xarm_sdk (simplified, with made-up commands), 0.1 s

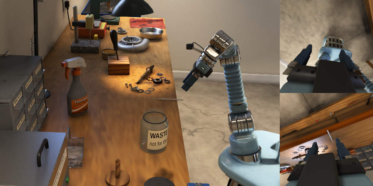R 425 -290 967, 38 -38 -84, 81 57 11, 61. L 424 203 932, 0 0 -100, 0 -100 0, 94. Camera 1499 513 1603, -63 -63 -46, -72 69 4
right.set_servo_cartesian([425.3, -290.2, 967.5, 172.9, 31.7, 121.2])
right.set_gripper_position(553)
left.set_servo_cartesian([424.4, 202.7, 932.0, -180.0, 0.1, 0.0])
left.set_gripper_position(850)

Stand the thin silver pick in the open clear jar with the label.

right.set_servo_cartesian([426.4, -272.5, 960.8, 178.5, 30.5, 132.2])
left.set_servo_cartesian([424.5, 202.8, 932.0, -180.0, 0.1, 0.0])
